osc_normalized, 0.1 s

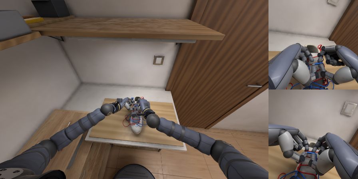R 527 19 1001, 38 44 -81, 91 -4 41, 0, tips 17 36 106, 19 53 108, 7 44 67, -10 41 59, -22 41 53. L 524 33 998, 4 -80 -59, -100 -6 2, 4, tips 17 -32 106, 18 -60 107, 6 -43 69, -10 -41 60, -22 -40 55. Base. Camera 132 7 1560, 71 6 -70, 8 -100 0

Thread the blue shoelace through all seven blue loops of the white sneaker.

[0.000, 0.000, 0.000, 0.000, 0.000, 0.000, 1.00, 0.000, 0.000, 0.000, 0.000, 0.000, 0.000, 0.000, 0.000, 0.000, 0.000, 0.000, 0.000, 0.000, 0.000, 0.000, 0.000, 0.006, 0.000, 0.000, 0.000, 0.000, 0.91, 0.000, 0.000, 0.000, 0.000, 0.000, 0.000, 0.000, 0.000, 0.000, 0.000, 0.000, 0.000, 0.000, 0.000, 0.000, 0.000, 0.000, 0.000]
